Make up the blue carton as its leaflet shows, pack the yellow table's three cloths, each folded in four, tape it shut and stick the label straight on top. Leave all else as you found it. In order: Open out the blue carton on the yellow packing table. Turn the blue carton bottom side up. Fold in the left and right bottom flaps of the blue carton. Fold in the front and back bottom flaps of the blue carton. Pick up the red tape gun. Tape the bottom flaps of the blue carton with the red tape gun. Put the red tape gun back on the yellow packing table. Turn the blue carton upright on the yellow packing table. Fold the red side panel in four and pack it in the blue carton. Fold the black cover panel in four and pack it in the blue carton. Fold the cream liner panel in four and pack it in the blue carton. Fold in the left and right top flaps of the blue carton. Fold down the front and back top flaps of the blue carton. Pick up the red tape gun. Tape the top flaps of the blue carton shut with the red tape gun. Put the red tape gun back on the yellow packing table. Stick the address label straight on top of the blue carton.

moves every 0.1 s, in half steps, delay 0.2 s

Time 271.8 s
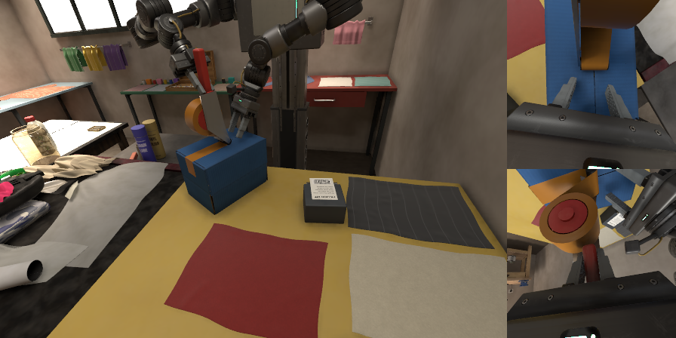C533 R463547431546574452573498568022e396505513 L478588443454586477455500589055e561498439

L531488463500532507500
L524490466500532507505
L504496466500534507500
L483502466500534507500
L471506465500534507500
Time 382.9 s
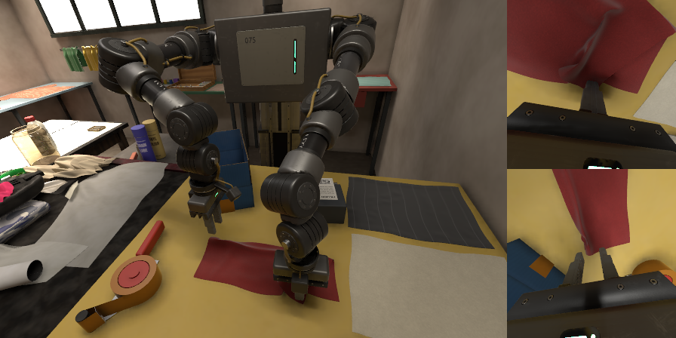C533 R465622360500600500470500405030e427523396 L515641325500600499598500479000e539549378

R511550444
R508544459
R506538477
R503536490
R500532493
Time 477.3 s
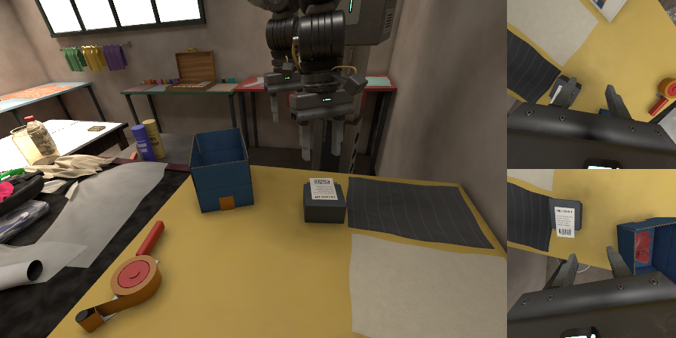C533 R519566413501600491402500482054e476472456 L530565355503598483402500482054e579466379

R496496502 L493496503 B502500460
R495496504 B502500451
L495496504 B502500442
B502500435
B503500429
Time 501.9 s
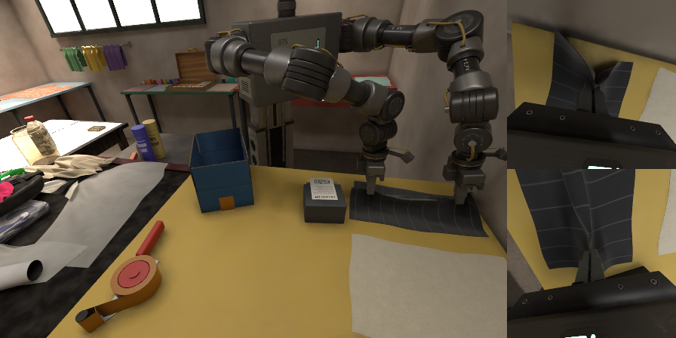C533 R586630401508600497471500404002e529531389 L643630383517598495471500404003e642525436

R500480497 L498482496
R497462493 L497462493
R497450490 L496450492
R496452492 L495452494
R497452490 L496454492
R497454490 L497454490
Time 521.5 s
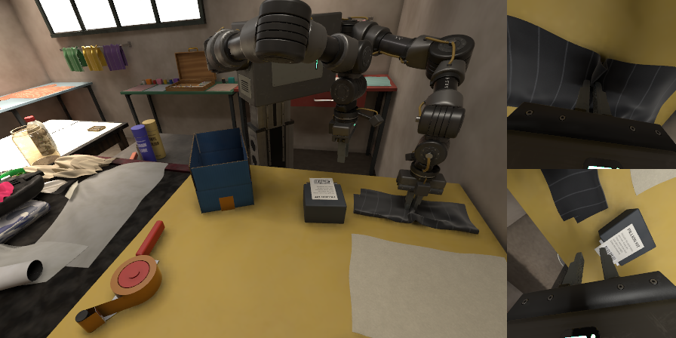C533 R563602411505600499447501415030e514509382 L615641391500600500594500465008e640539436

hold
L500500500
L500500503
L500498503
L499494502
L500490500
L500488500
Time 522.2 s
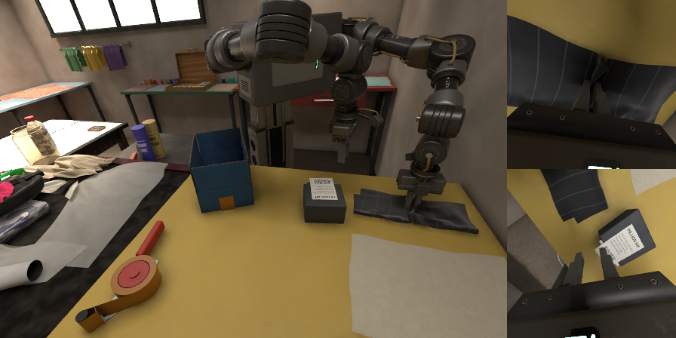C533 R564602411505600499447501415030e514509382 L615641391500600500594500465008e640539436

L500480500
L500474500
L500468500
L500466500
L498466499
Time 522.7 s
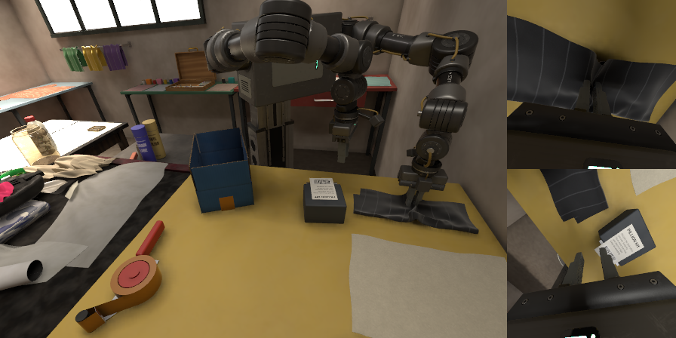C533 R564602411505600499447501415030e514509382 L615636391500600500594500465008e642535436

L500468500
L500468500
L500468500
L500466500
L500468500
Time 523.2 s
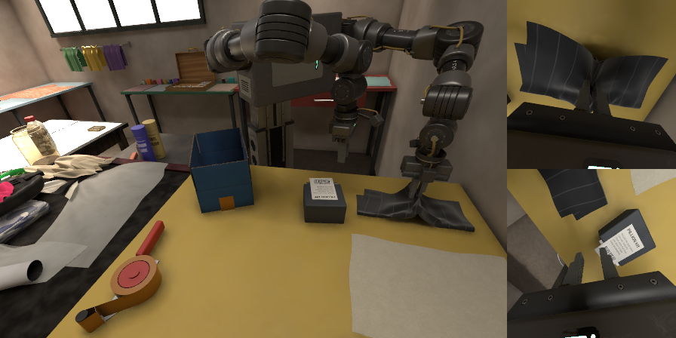C533 R564602411505600499447501415030e514509382 L615628391500600500594500465008e643529437

L499480502
hold
hold
hold
hold
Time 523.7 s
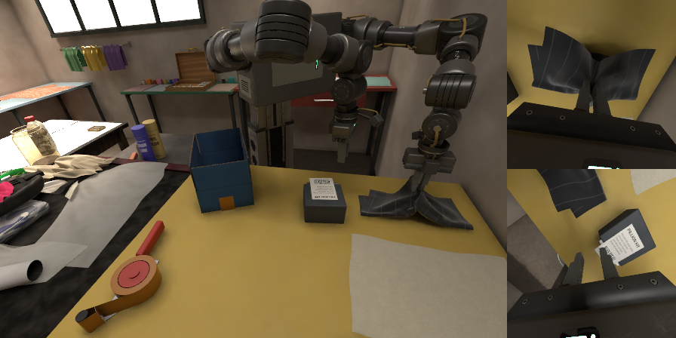C533 R564602411505600499447501415030e514509382 L615623391500600500594500465008e644526437

R500498500 L500496500
R500488500e498490499 L500488500e500486500
R500476500e498476499 L500476500e500474500
R499462502e498462499 L500462500e500464500
R499452502e498454499 L497452500e500456500
R500446500e497448500 L499446502e501450498
R500454500e498454499 L499454502e502454501
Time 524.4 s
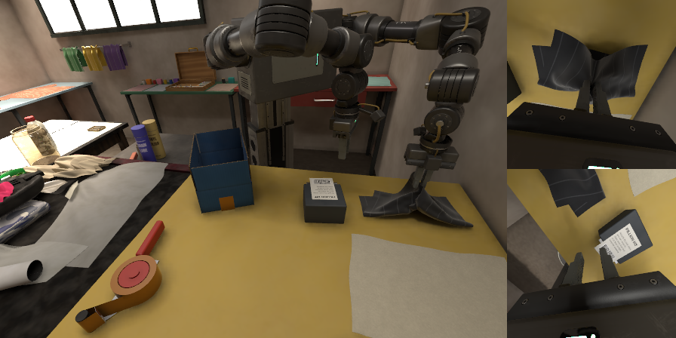C533 R564597411505600499447501415030e513502382 L615617391500600500594500465008e644519437

R500456500e500458500 L500456500e502458501
R500456500e500458500 L500456500e500456500
R500458500e500458500 L500458500e500458500
R499458502e500458500 L500458500e500458500
R499460502e500460500 L500460500e500460500
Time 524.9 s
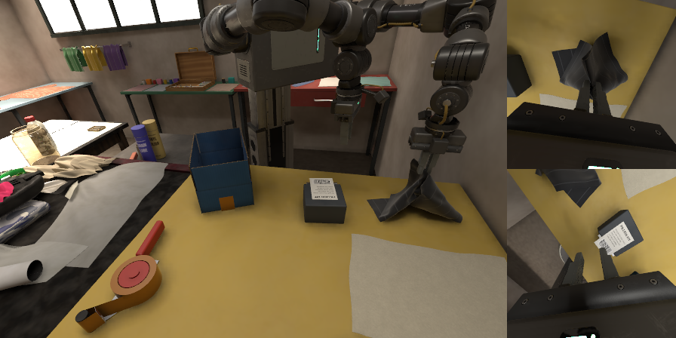C533 R564584411505600499447501415030e513491382 L615605391500600500594500465008e644508437

R500462500e500460500 L500462500e500460500
R500462500e500460500 L499462502e500462500
R500458500e500460500 L500458500e500460500
R500458500e500460500 L500458500e500460500
R500462500e500462500 L500462500e500462500
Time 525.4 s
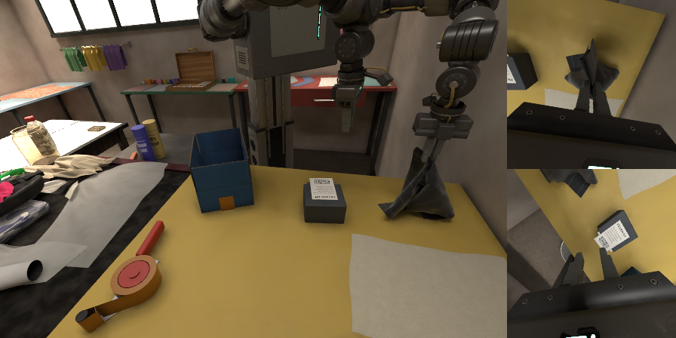C533 R563574411505600499447501415030e513480382 L615594391500600500594500465008e644498437

R500466500e500464500 L499466502e500464500
R500466500e500466500 L500466500e500464500
R500466500e500466500 L500466500e500466500
R499468502e501468498 L500468500e500468500
R499476502e501474498 L500476500e498472499
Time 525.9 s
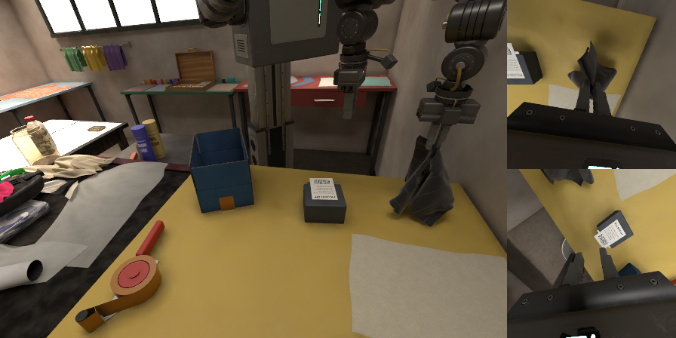C533 R564565411505600499447501415030e513471382 L615585391500600500594500465008e644488437

Re501486498 L500488500
hold
hold
hold
hold
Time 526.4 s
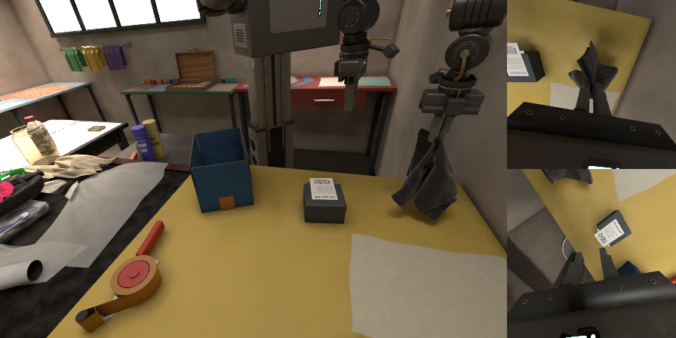C533 R563561411505600499447501415030e514468382 L615581391500600501594500465008e644485437

hold
hold
hold
hold
hold
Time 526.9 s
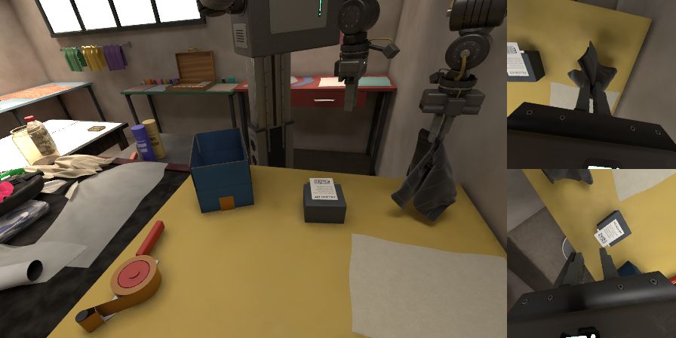C533 R563561411505600499447501415030e513468382 L615581391500600500594500465008e644485437

hold
hold
hold
hold
hold
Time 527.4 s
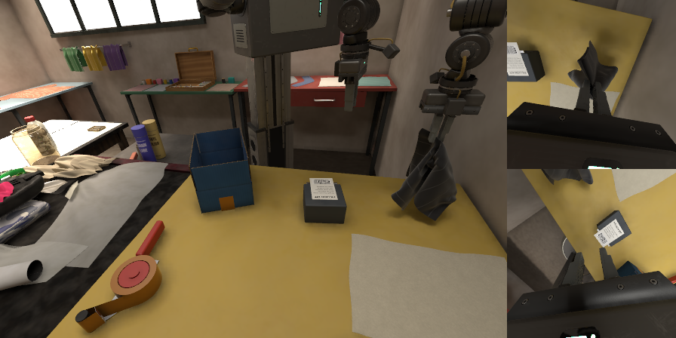C533 R563561411505600499447501415030e513468382 L615581391500600500594500465008e644484437

hold
hold
hold
hold
R497500498500500500522 L496496502
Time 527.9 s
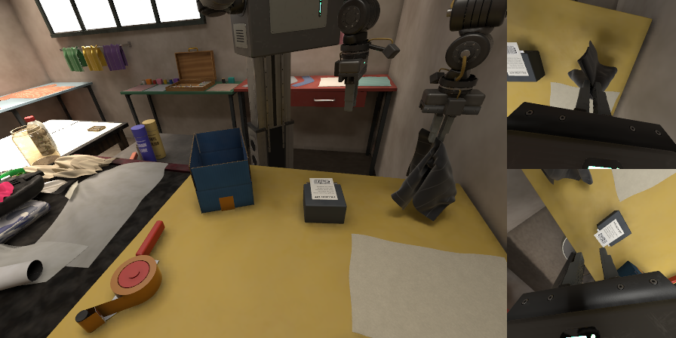C533 R563561411505600499447501415030e513468382 L615581391500600500594500465008e644484437

R477500484500494500500 L482482514497498500500
R456500469502488501500 L467466528496496502500
R443500459502486501500 L458456534496496502500
R441500458499486502500 L456454535496496502500
R443500456499484502500 L456456535494496501500
R446500459500484503500 L459458537496496502500e504464505
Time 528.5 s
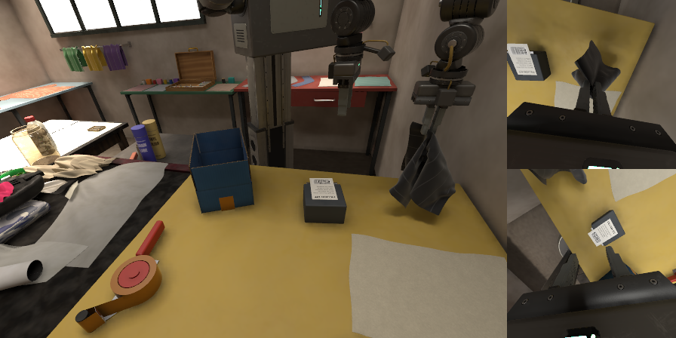C533 R555561404504600500454501411052e502468377 L609574396499600498594500467008e647480439

R446502459500484503500 L460456535496496502500e496452502
R446502459499486502500 L460456535496496502500e490452500
R443502459499486502500 L457456536496496502500e490464500
R441500458502484501500 L456454535496496502500
R443500459502484501500 L457456536496496502500
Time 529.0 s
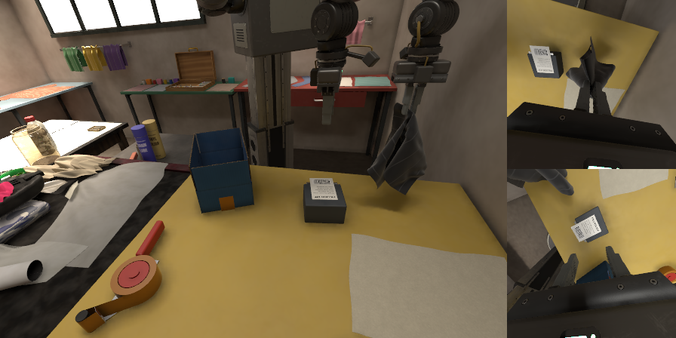C533 R541561394503600499466500406052e486467373 L598563405498600493595500470008e646470440

R444500458500486503500 L459458537496496502500
R444500458499486502500e444492499 L457456536496496502500e474446499
R446500459499486502500 L458456534497496500500e468438497
R443500459499484502500 L457456536497496500500e470444498
R446502462500486503500 L458460534496496502500
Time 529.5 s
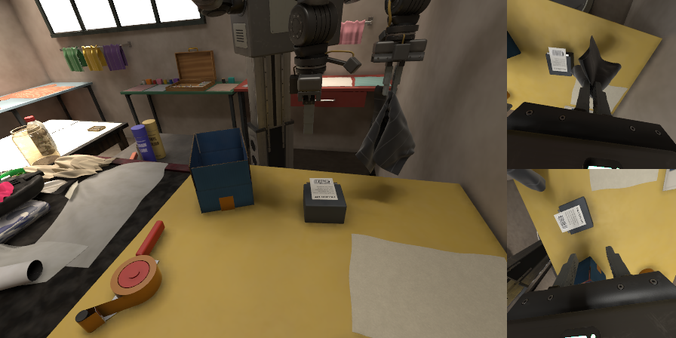C533 R525562381501600500481500402052e470466372 L586551415497599488597500474008e641459440

R466502476 L475474521
R490500490500496500500 L493490507
hold
hold
L502500501
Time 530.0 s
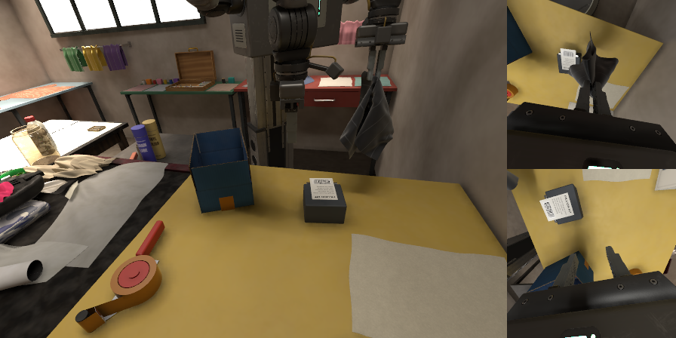C533 R518562376501600500488501401052e463466373 L580545419497599486597500476008e638453439

hold
hold
R496500502 L494498501
hold
hold
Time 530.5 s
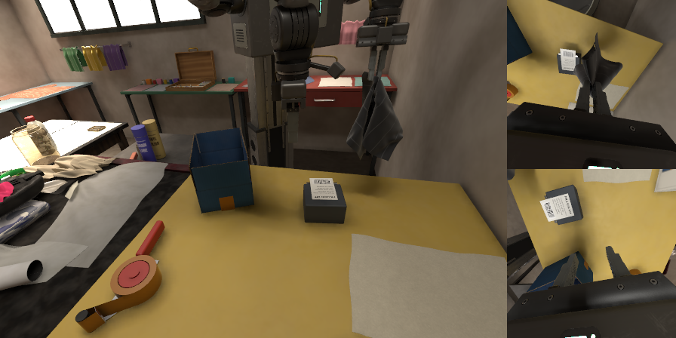C533 R518562376500600500488500401052e463466373 L580545419497599486597500476008e638453439

R500498500
hold
hold
hold
hold
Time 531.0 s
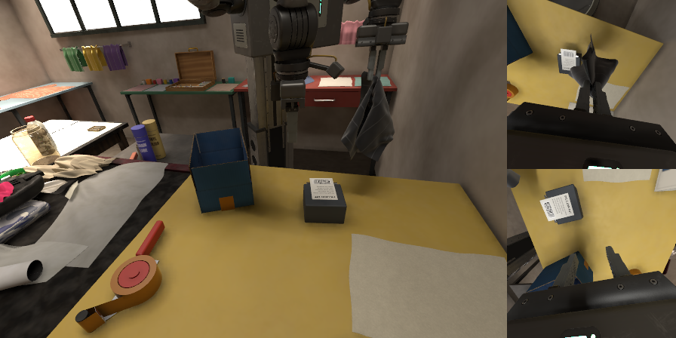C533 R518562376500600500488500401052e463466373 L580545419497599486597500476008e637453439

hold
hold
B500500496
B500500489
B500500480
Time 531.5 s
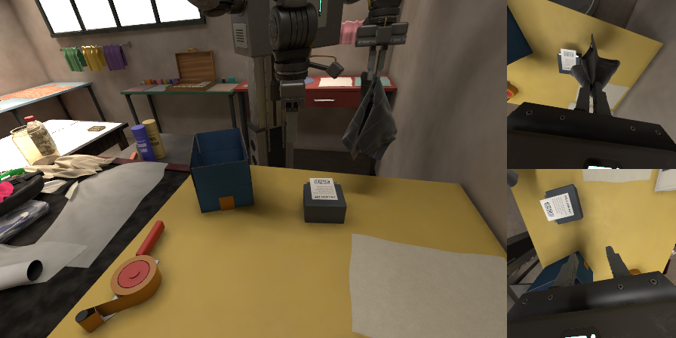C533 R518562376500600500488500401052e462466373 L580545419497599486597500476008e637453439

L496500499 B500500472
R496500499 B500500463
B500500455
B500500448
R497500500 L497498500 B500500442
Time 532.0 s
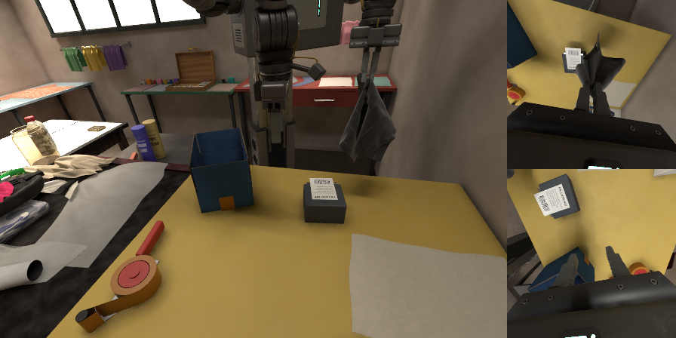C533 R505562377500600500478500402052e447466381 L571545414495599487594500466008e629453426

R499500502500502500500 B500500435
B500500431
B500500427
R499500502 B500500422
B500500420
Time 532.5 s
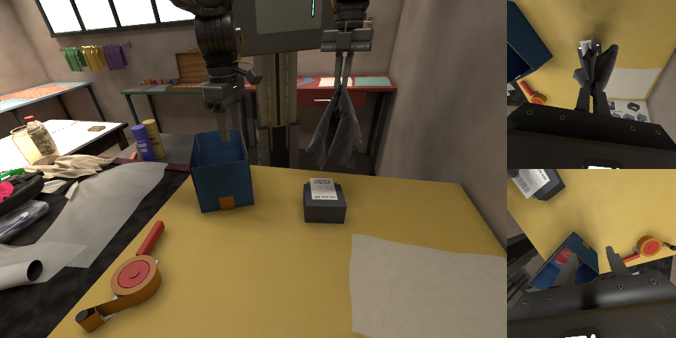C533 R475562386500600500456500410052e419466403 L548545406492599488584500446008e606453404

B500500418
B500500416
B500500416
B500500416
B500500419
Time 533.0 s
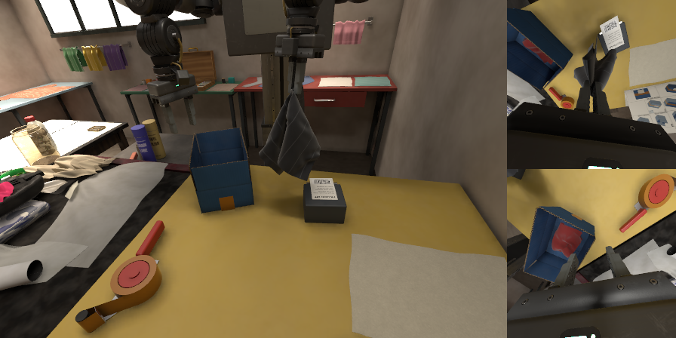C533 R441562406501600500431501428052e392466441 L517545404489599491564500423007e571453384

B500500420
B500500424
B500500429
B500500433
B500500439
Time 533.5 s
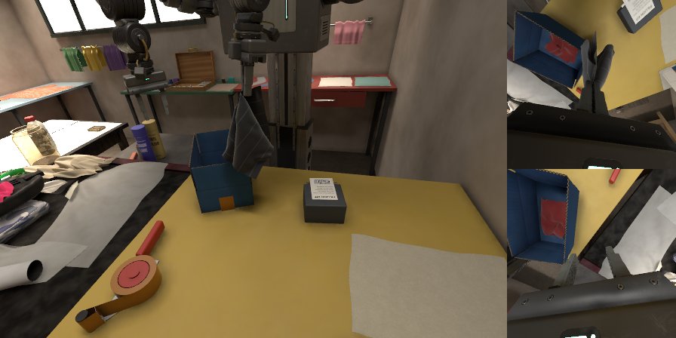C533 R415562435501600500413501451052e379466481 L487545411487599495538500408003e534453376

B500500445
B500500453
B500500460
B500500468
R502498497 L502500497 B500500477
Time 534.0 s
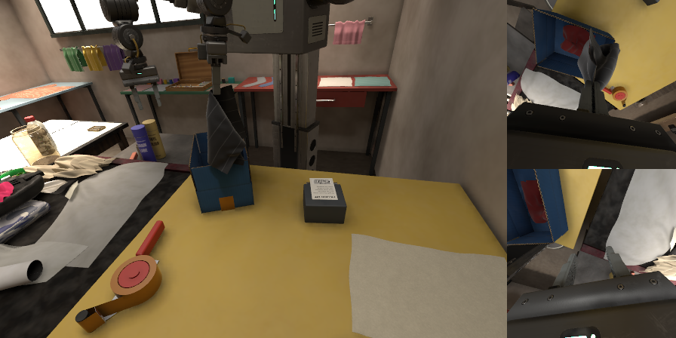C533 R403562460501600500404501470052e377466510 L468545421486599497519500402003e508453377

B500500485
L504500498
R502500497
hold
R501500498500498500500
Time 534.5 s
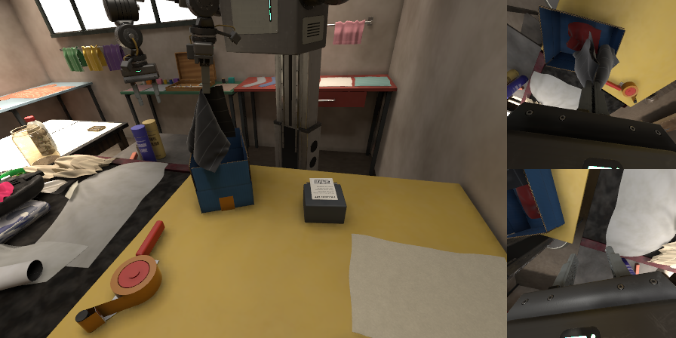C533 R400562467501600500403500477052e377466517 L463545425486599498512500401003e502453378

L500500500
hold
hold
hold
hold
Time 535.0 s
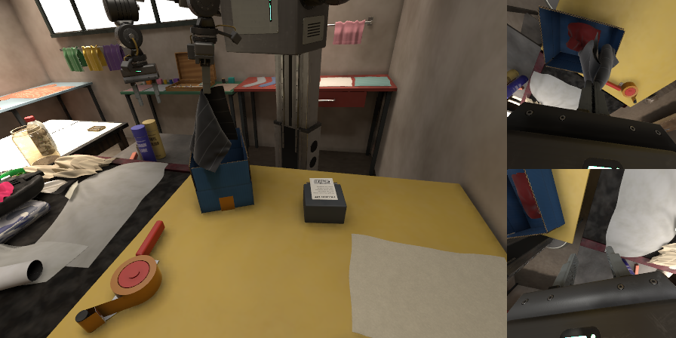C533 R400562467501600500403500476052e377466517 L463545424486599498512500401003e502453378

hold
hold
hold
hold
hold
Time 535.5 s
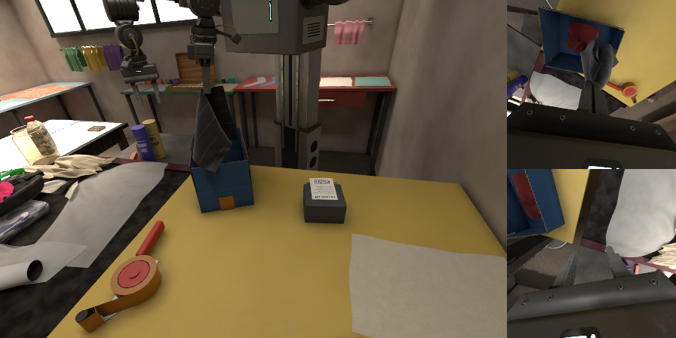C533 R400562467501600500403500476052e377466517 L463545424486599498512500401003e502453378

hold
hold
hold
hold
hold
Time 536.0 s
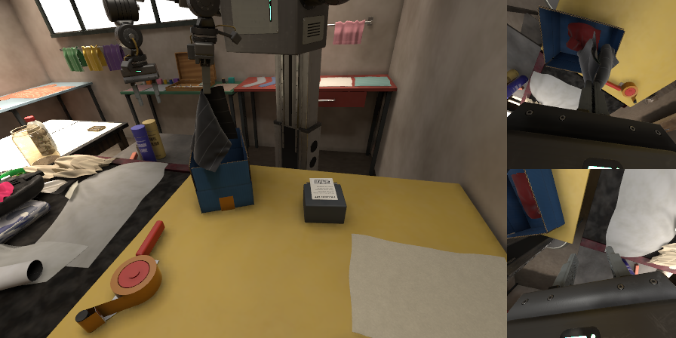C533 R400562467501600500403500476052e377466517 L463545424486599498512500401003e502453378

hold
hold
hold
hold
hold
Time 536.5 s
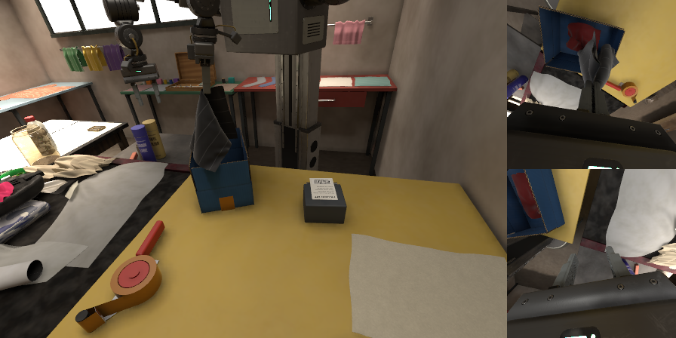C533 R400562467501600500403500476052e377466517 L463545424486599498512500401003e502453378

hold
hold
hold
hold
hold
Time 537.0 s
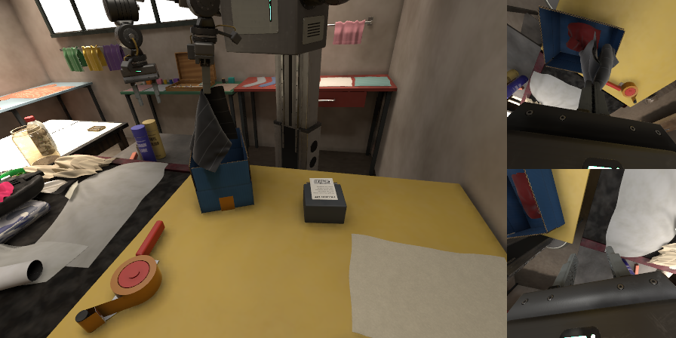C533 R400562467501600500403500476052e377466517 L463545424486599498512500401003e502453378

hold
hold
hold
hold
hold
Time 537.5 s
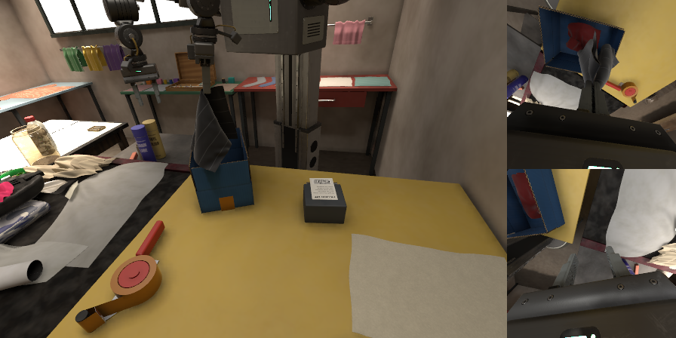C533 R400562467501600500403500476052e377466517 L463545424486599498512500401003e502453378

hold
hold
R498532506494500505500
R493566513489500512500
R490586517487500515500
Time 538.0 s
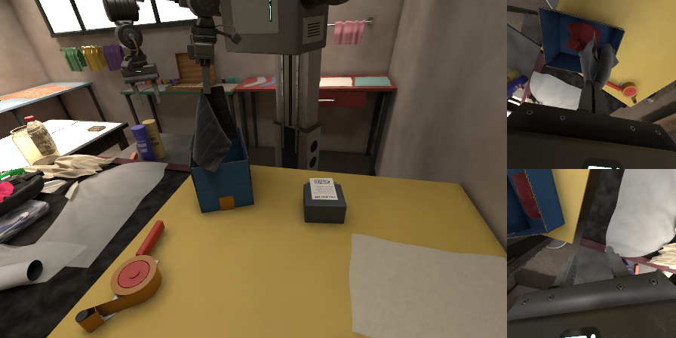C533 R400562467500600499403500476052e377467517 L463545424486599498512500401003e502453378

R488584516485500514500
R491582516484500516500
R493582517484502516500
R494582515486500517500e496568516
R492582514487500515500e499568519
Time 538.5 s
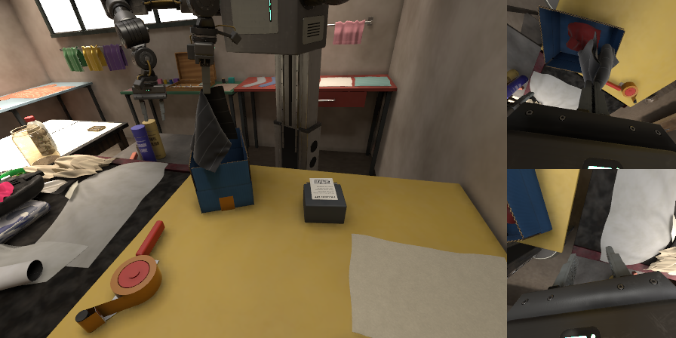C533 R398583470488598487404485476052e374485521 L463545424486599498512500401003e502453378

R492580514485500514500e500568527
R491582516484500516500
R491582516484500516500
R492576514485500514500e513588561
R495546511490500510500e510562551
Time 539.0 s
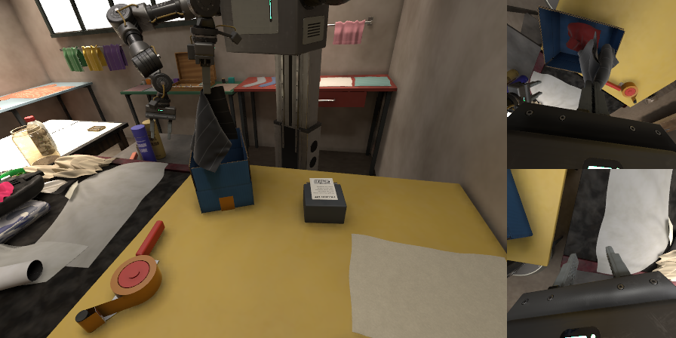C533 R396604474475594475407470479052e375503528 L463545424486599498512500401003e502453378

R498516506
hold
R501500498
hold
hold
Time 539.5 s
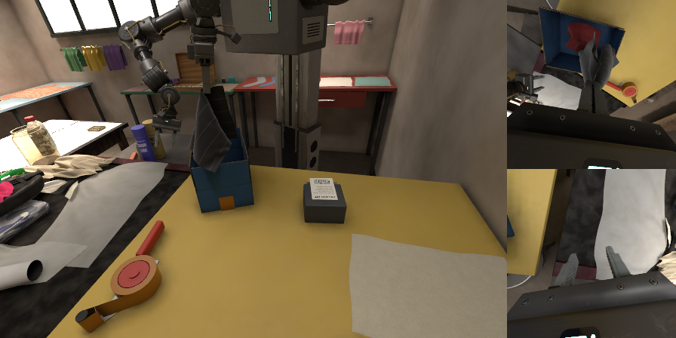C533 R395612476470591470409463481052e376511534 L463545424486599498512500401003e502453378

hold
hold
hold
hold
hold
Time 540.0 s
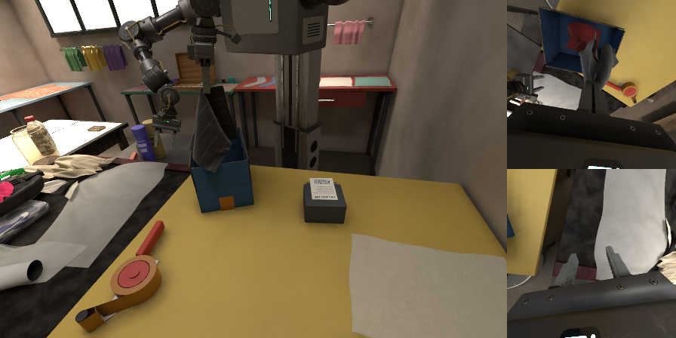C533 R395612476470591470409464481052e376511534 L463545424486599498512500401003e502453378

hold
hold
hold
hold
hold
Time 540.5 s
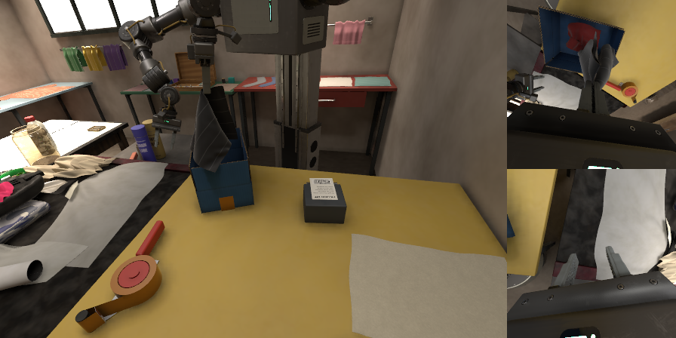C533 R395612476470591470409464481052e376511534 L463545424486599498512500401003e502453378

hold
hold
hold
hold
hold
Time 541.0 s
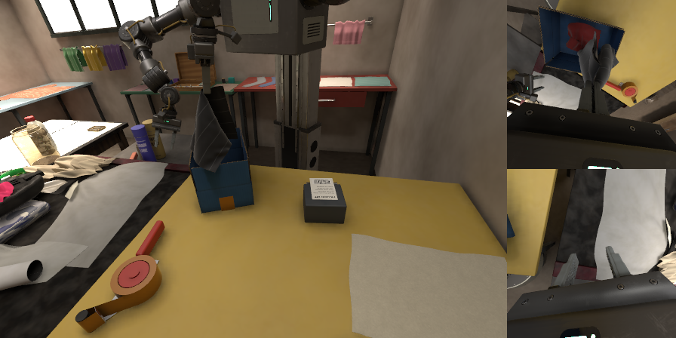C533 R395612476470591470409464481052e376511534 L463545424486599498512500401003e502453378

hold
hold
hold
hold
hold
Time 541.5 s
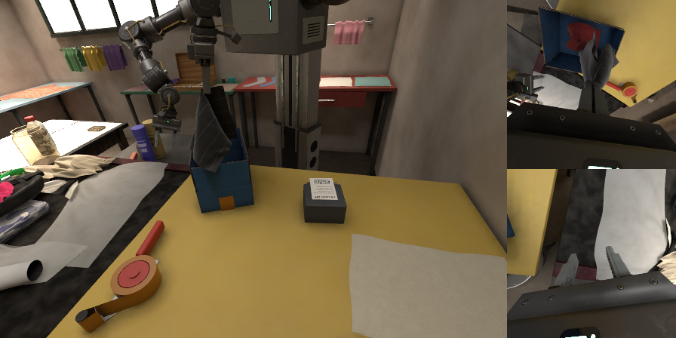C533 R395612476470591470409464481052e376511534 L463545424486599498512500401003e502453378

hold
hold
hold
hold
hold
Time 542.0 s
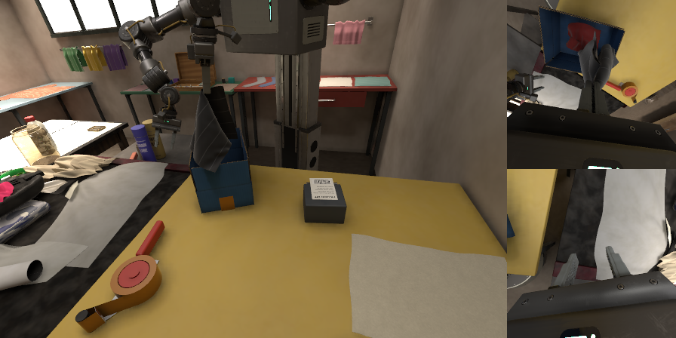C533 R395612476470591470409464481052e376511534 L463545424486599498512500401003e502453378

hold
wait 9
L501500498
hold
L501500498
hold
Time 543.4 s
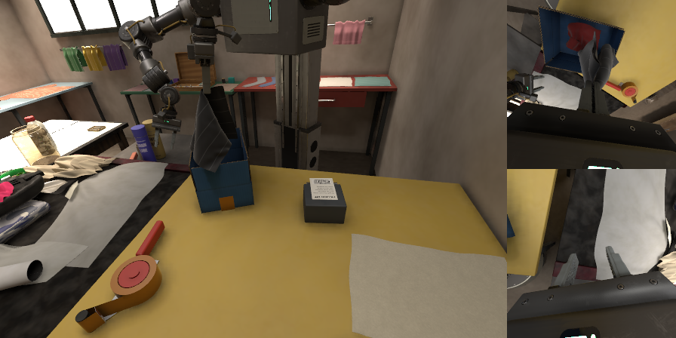C533 R395612476470591470409464481052e376511534 L463545424486599498512500401003e502453378

hold
hold
hold
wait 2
R505484489493496493478 L501486496495492504500
R510466480483490486500 L500472490493484507500
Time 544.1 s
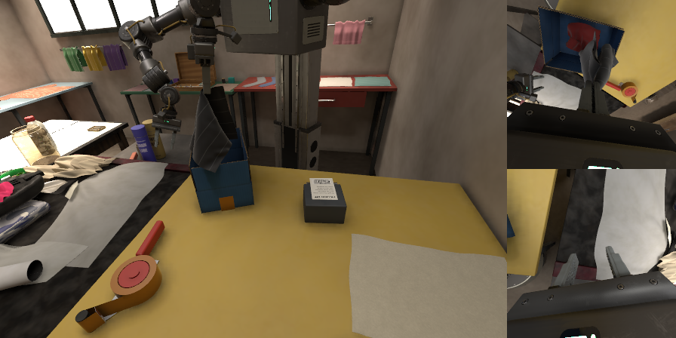C533 R395612476470591470409464481052e376511534 L463545424486599498512500401003e502453377

R510456475480488483500 L500464490490480507500
R512454477480488483500 L500466493490480507500e500448527
R513454472478488482500 L499466492489482509500e500436537
R511456474477486484500 L499466487489482509500e502442538
R511456474479486485500 L501466488490480507500
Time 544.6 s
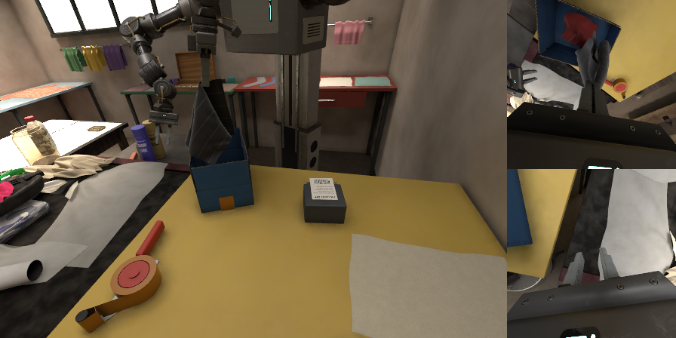C533 R397603471484588456406472478030e375506546 L463538422481598489527494404003e503442383

R513456475480486483500 L501468488490480507500
R514466478483490486500 L497478488497476508500
R513478482487492488500 L494490488503470507500
R514484483488492489500 L492498487507466507500
R513486482487492491500 L493500485506466509500
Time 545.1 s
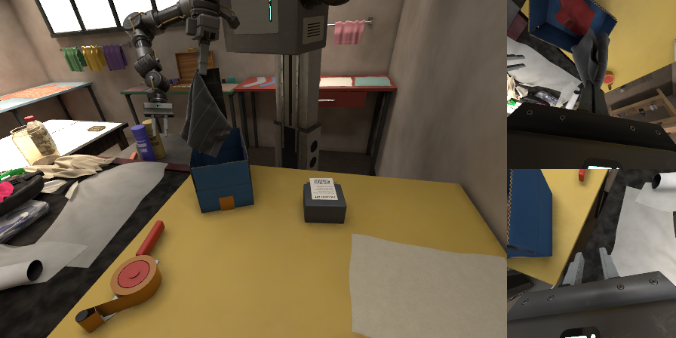C533 R401594465501581441406481472030e375503554 L462531419478595478545491411003e504435388

R513486485487492491500 L493500485507468510500
R513484485487492491500 L494498488507468510500
R514484483490494490500 L494498488507466510500
R514484483490494490500 L492498487507466507500
R514484483487492491500 L490498486507468507500
